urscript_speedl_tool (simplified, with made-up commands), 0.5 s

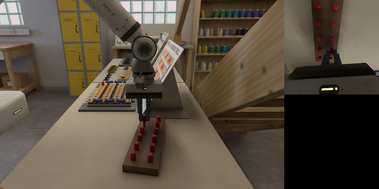R 5 290 568, 1 100 1, -100 1 2, 13. Camera 348, 0 35 94, 100 1 0

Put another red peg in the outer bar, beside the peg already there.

speedl(in_tool([-0.164, 0.092, -0.073, 0.00, 0.00, 0.00]), a=5)
rq_move(255)
